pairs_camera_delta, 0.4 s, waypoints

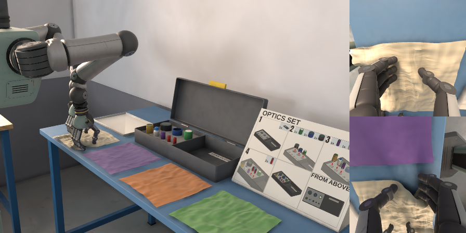R -396 122 1643, 8 92 38, -77 29 -56, 44, tips 0 -32 145, 23 30 147, 0 30 147, -23 31 146. L -471 75 1795, -2 96 29, 78 -17 61, 45, tips 0 32 145, 23 -31 147, 0 -31 147, -23 -31 147. Base. Camera 647, 2 -95 -30

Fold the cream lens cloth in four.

R: position x=-1 y=+7 z=+2 rotation rx=+0.0 ry=+0.0 rz=+0.0 grip=+1 thumb thumb_x=+0 thumb_y=+0 thumb_z=+0 index index_x=+0 index_y=+0 index_z=+0 middle middle_x=+0 middle_y=+0 middle_z=-1 ring ring_x=+0 ring_y=+0 ring_z=-1 | L: position x=+0 y=+9 z=+2 rotation rx=+0.1 ry=-0.1 rz=-0.1 grip=-1 thumb thumb_x=+0 thumb_y=+0 thumb_z=+0 middle middle_x=+0 middle_y=+0 middle_z=+0 ring ring_x=+0 ring_y=+0 ring_z=+0 | base forward=+0 left=+0 turn_left=+0.0
